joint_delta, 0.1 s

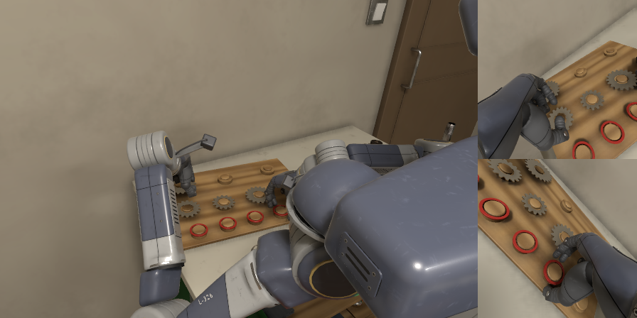R joints 8 71 -84 98 37 -84 68, 460 79 826, 1 0 -100, 95 32 1, 52, tips 15 13 124, 23 81 125, 7 81 125, -10 40 67, -21 39 60. L joints 66 52 -46 100 67 -86 5, 502 303 912, 6 -33 -94, -98 15 -11, 11, tips 17 -28 107, 18 -65 108, 6 -44 74, -10 -40 66, -21 -39 60. Torso joints 462. Base. Camera -189 441 1405, 81 -30 -51, -32 -95 4

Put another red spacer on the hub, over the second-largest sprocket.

R500500500500500500500490t500504500i500496500m500496500r500500500l500500500 L500500500500500500500501t500500500i500500500m500500500r500500500l500500500
